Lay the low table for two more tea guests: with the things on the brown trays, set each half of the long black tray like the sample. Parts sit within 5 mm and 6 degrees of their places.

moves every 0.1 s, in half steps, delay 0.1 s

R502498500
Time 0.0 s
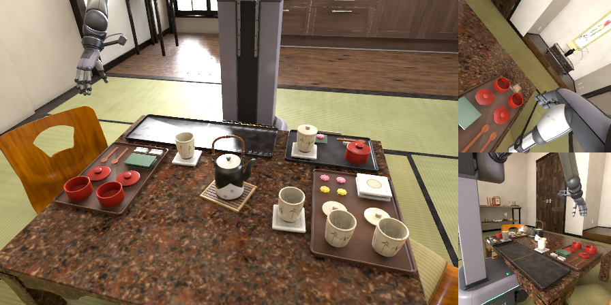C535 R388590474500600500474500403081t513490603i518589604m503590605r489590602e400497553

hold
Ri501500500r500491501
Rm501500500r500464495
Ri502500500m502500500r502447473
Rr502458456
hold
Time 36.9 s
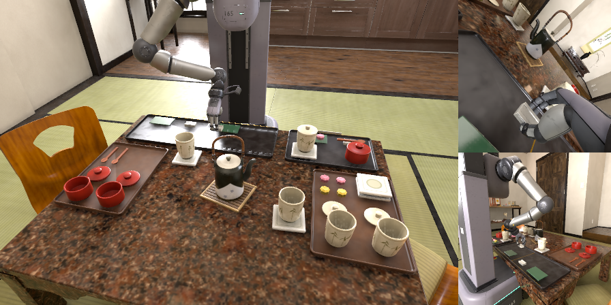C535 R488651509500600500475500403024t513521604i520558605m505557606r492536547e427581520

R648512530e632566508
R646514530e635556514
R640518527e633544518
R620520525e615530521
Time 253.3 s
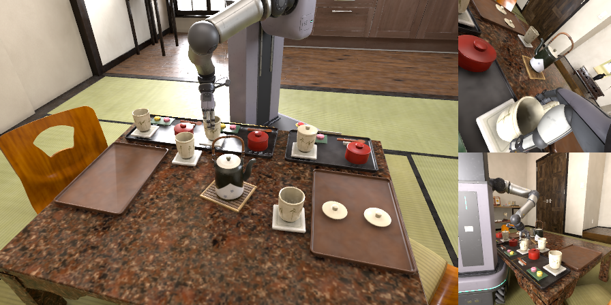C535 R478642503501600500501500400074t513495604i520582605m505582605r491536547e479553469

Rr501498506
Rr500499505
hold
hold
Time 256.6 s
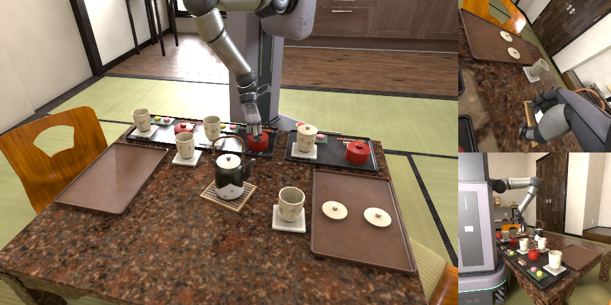C535 R524636456500600500518500402033t513517605i520563605m505563605r491534556e479529466

R604524395500486500500t500499500
R604522393500488500500
R604522393
R602522393500494500500
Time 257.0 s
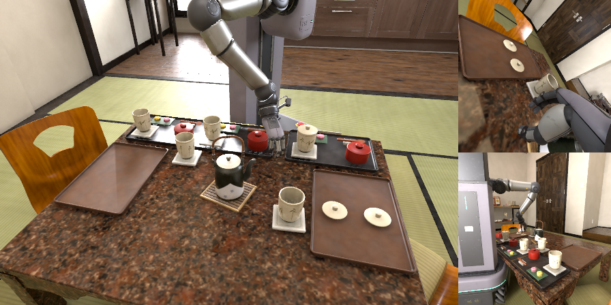C535 R538639441500600500524500403034t512516605i520563605m505563605r491534556e483539462

R602522393
R602524393500496500500e555574471
R602524393e563578474
R600528395
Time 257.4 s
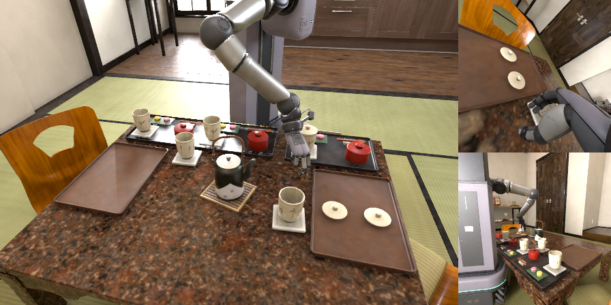C535 R555644424500600501526501403034t512516605i520563605m505563605r491534556e492551457

R598532397498498498500
R596532400
R582532415
R562528435
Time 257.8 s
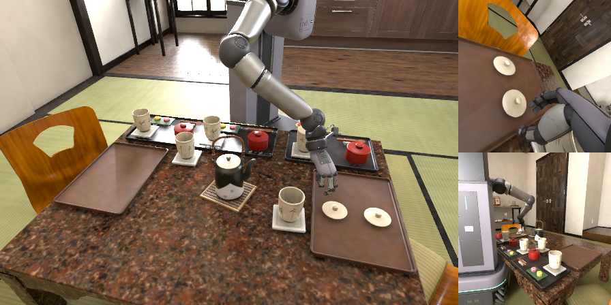C535 R570649408501600501527500404034t512516605i520563605m505563605r491534556e505562453

R540522459
R522514478
R509508491
hold
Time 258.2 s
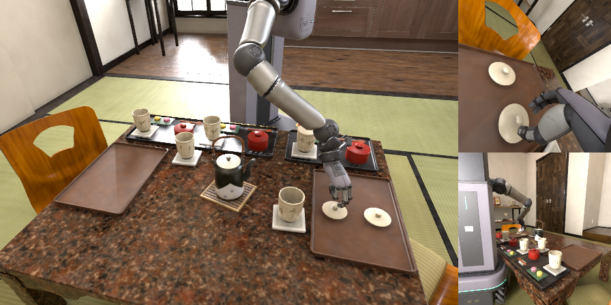C535 R575652403501600500527500404034t512516605i520563605m505563605r491534556e512565452

hold
hold
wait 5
R498512502
R498524502e509518507
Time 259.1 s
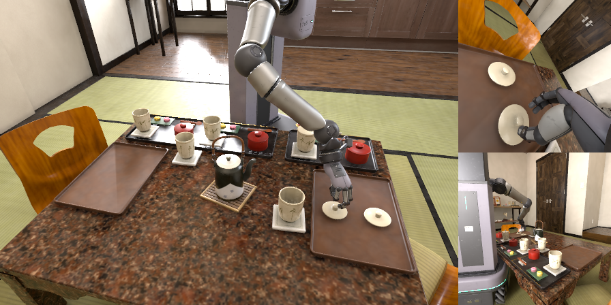C535 R575653402501600500527500404034t512516605i520563605m505563605r491534556e512565452

R498536502e513524509
R500536502e515526509
R500530502
R500520500
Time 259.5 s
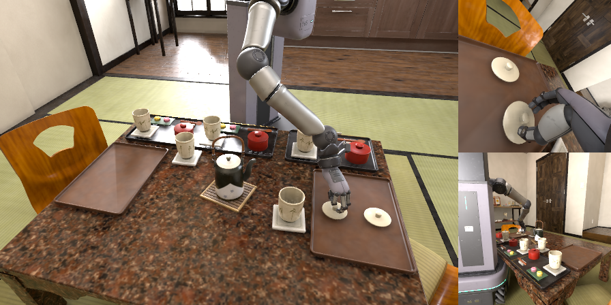C535 R575658403501600500527500404034t512516605i520563605m505563605r491534556e515569454

hold
hold
hold
hold
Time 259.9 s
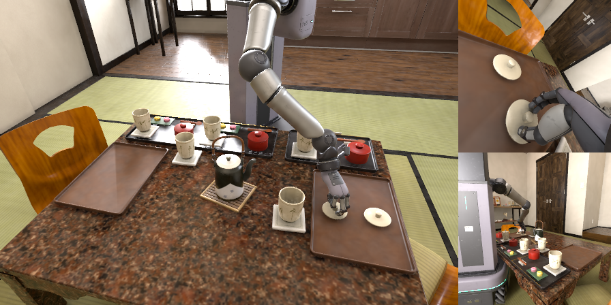C535 R575660403501600500527500404034t512516605i520563605m505563605r491534556e515570454

Rt500504500i500496500m500495500
Rt500505500i500495500
Rt500505500i500495500m500494500
Rt500505500i500495500m500494500
Rt500504500i500495500m500494500
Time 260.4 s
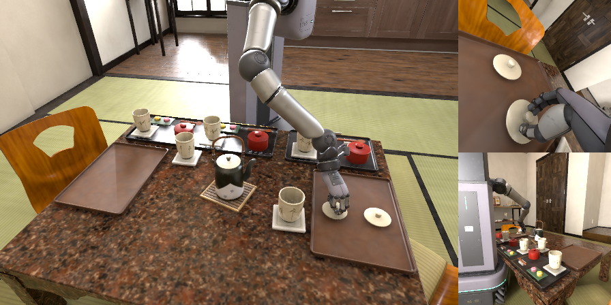C535 R575660403501600500527500404022t513522605i520557605m505556606r491534556e515570454

Rt500504500i500495500m500494500
Rt500504500i500494500m500494500
Rt500505500i500494500m500494500
Rt500501500i500494500m500498500
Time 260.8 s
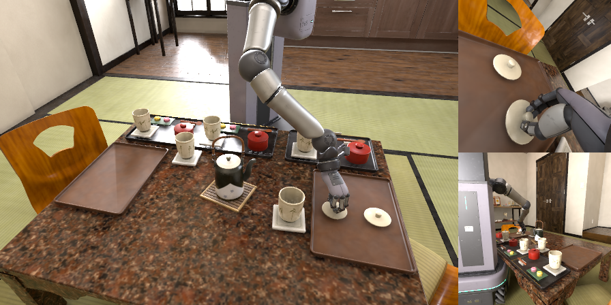C535 R575660403501600500527500404012t513525605i520550606m506549606r491534556e515570454

Rt500503499i500498499m500498499
Rt500508498i499498499m500496498r500500499
Rt501512496i499496498m499495497r500500497
R500496502t501510498i499497499m499496498
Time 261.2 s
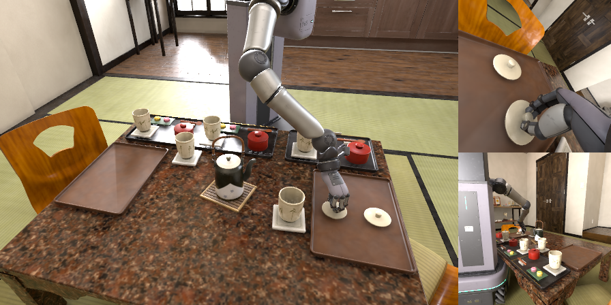C535 R575660403501600500527500404011t513526605i520550606m506549606r491534554e515570454

R497478506t501509498i499496499
R491458513500502500500t501508498r500500498
R471438533500508500500r500500498
R449430558500514500500
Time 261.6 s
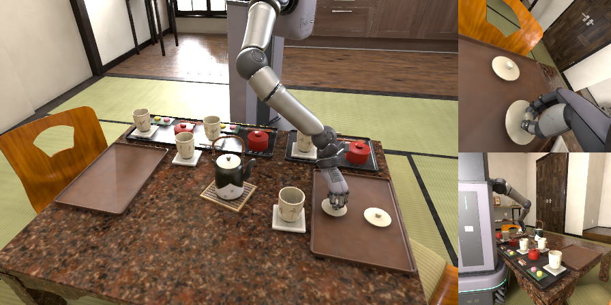C535 R573655404501600500525500403011t513526605i520550606m505549605r491534552e511567453

R429426578500518500500r500500498
R418428589500520500500t500509497i499495498m500495498r500500498
R411430594500522500500t500510497i499494498r500501498
R407434596502522502500t501512496m500494497r500501498
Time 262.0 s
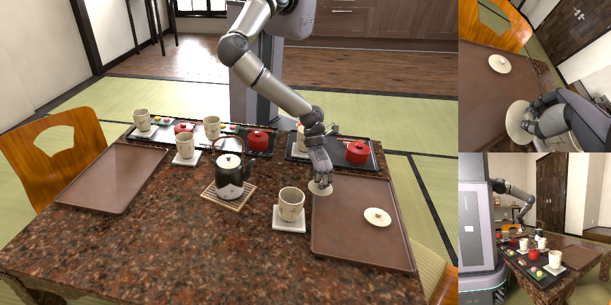C535 R561644417501600499515499401010t512526604i520550606m505549605r491534549e497555455

R403438594502524502500
R399442593502524500500r500501499
R393448589500526500500t501511497i499494498r500501499
R388452586500528500500
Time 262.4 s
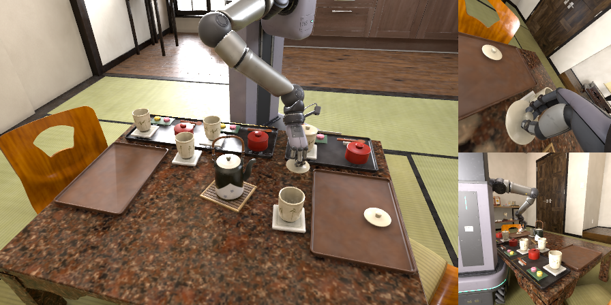C535 R545634431501600500502500400010t513527604i520550606m505548605r491535548e486542460

R382460582500528500500e458406538
R380464577502530500500
R377472573502530502500
R375478569502530502500
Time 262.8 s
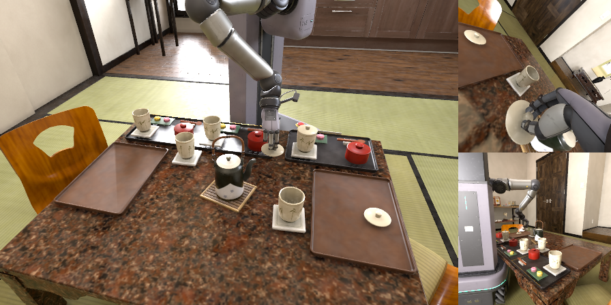C535 R526629444501600500486500401010t513526604i520550606m505548605r491536547e480528466

R371484568500532500500
R369488568500532500500e493436531
R369492568500534500500e498446526
R371496570500534502500
